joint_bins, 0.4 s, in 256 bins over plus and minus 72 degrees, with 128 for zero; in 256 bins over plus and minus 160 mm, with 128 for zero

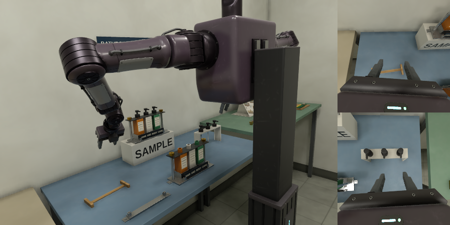R joints 42 100 -68 114 -43 -12 -81, 408 -475 259, 37 -7 -92, 4 -100 9, 50. L joints 85 80 -118 116 -19 -27 -81, 506 313 245, 63 -9 -77, -14 -99 0, 60. Torso joints 919. Base. Camera -396 737 589, 72 -65 -22, -68 -73 -7

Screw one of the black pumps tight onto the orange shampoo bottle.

141 83 137 96 83 123 105 117 128 128 128 128 128 128 128 138 128 128 128 128
